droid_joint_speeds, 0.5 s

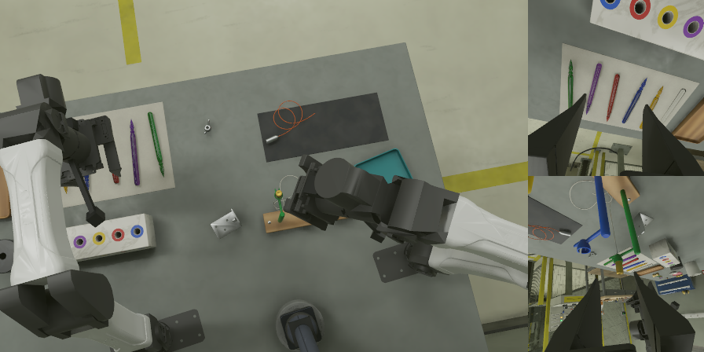R joints 52 -25 115 47 89 0, 235 -71 1045, 41 55 -73, -80 60 1, 46. L joints 1 20 76 80 91 -1, 395 295 992, 8 1 -100, 3 100 1, 75. Camera 155 27 1802, 18 -5 -98, -29 -96 0

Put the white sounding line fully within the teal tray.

[0.01, 0.00, 0.02, -0.10, 0.00, -0.01, 0.46, 0.00, 0.00, 0.00, 0.00, 0.00, 0.00, 0.00]
